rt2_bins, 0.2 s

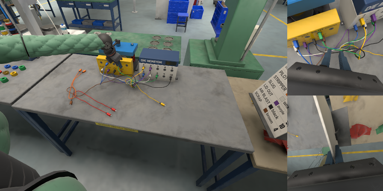R 776 -478 379, -2 20 -98, 13 -97 -20, 4. L 835 451 163, 38 -10 -92, -40 -91 -6, 25. Base. Head 19 45. Camera 141 26 668, 67 24 -71, 33 -94 0

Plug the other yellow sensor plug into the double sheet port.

0 128 128 128 128 128 128 255 115 90 125 130 136 89 197 128 128 128 128 128
